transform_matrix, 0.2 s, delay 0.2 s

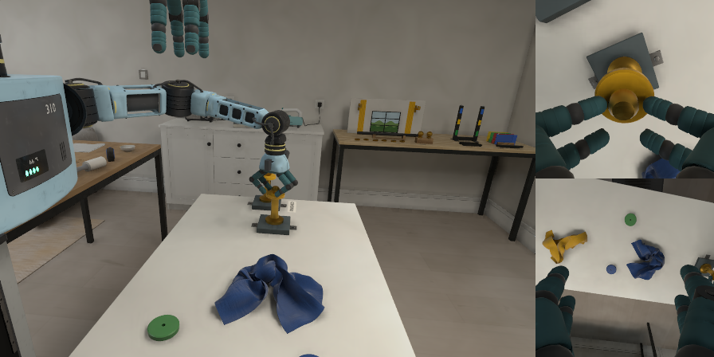R 396 -112 502, 0 0 -100, 0 100 0, 112, tips 19 -66 131, 19 66 131, -19 66 131, -19 -66 131. L 569 316 112, 0 1 -100, 84 -54 -1, 30, tips 19 23 109, 19 -23 109, -19 -23 109, -19 23 109. Base. Camera 471 -587 475, 8 94 -32, 100 -8 3
right matrix: -1.000 0.000 -0.002 0.396 0.000 1.000 -0.002 -0.112 0.002 -0.002 -1.000 0.502; gripper: 0.112; thumb: 0.019 -0.066 0.131; index: 0.019 0.066 0.131; middle: -0.019 0.066 0.131; ring: -0.019 -0.066 0.131
left matrix: 0.538 0.843 -0.004 0.569 0.843 -0.538 0.006 0.316 0.003 -0.006 -1.000 0.112; gripper: 0.030; thumb: 0.019 0.023 0.109; index: 0.019 -0.023 0.109; middle: -0.019 -0.023 0.109; ring: -0.019 0.023 0.109
base: 0.000 0.000 0.000

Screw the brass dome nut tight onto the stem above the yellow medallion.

right matrix: -1.000 0.000 -0.002 0.396 0.000 1.000 -0.001 -0.112 0.002 -0.001 -1.000 0.502
left matrix: -0.529 0.849 -0.009 0.588 0.849 0.529 0.001 0.316 0.006 -0.007 -1.000 0.112; thumb: 0.019 0.024 0.109
